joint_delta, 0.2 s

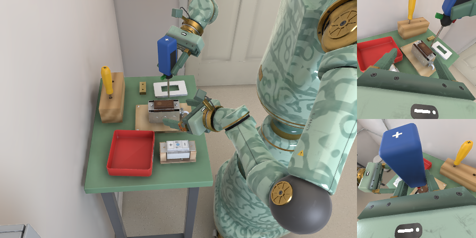R joints 89 31 -115 119 17 -35 -90, 431 44 223, 42 75 -52, 86 -50 -3, 42. L joints 40 61 -89 130 -18 -48 -82, 383 141 139, 74 -50 -45, -55 -84 1, 96. Torso joints 399. Base. Camera 323 740 769, 7 -67 -74, -99 -12 2

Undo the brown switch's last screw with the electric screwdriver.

R473516502537480465509489 L500500500500500500500500 B500500500
